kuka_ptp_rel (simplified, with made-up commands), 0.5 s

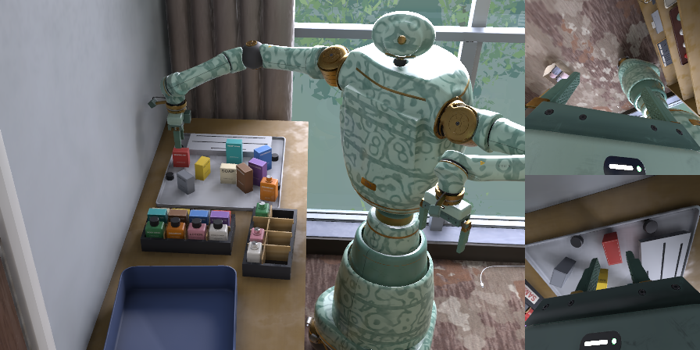R joints 66 77 -67 69 116 -96 64, 428 -612 106, -1 1 -100, -69 -72 0, 47. L joints 36 99 -28 143 127 -102 80, 284 357 217, 0 0 -100, 0 -100 0, 110. Torso joints 327. Base. Camera 1517 1092 1352, -53 -62 -57, -76 65 0

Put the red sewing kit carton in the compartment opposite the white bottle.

R: PTP_REL {A1 -3.62, A2 -1.47, A3 -0.67, A4 -1.84, A5 -2.37, A6 6.28, A7 -2.22}
